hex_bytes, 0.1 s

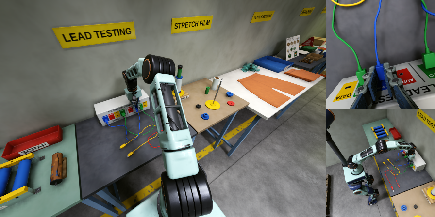R -200 613 661, -2 100 5, -86 1 -51, 15. Base. Camera 683, 0 68 73, 100 0 0

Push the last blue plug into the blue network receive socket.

800800800800800800C82800800800
